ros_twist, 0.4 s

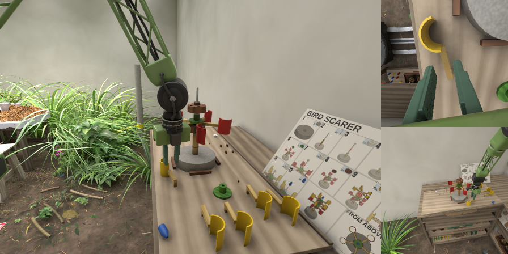R 748 -19 84, -1 10 -99, 99 10 0, 27. Base. Camera 616 -593 413, 31 90 -32, 95 -32 3

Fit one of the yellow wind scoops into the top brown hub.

twist: {linear: {x: -0.001, y: 0.008, z: -0.022}, angular: {x: -0.20, y: -0.02, z: 0.00}}
gripper: {position: 0.027}
cmd_vel: {linear: {x: 0.000, y: 0.000}, angular: {z: 0.000}}
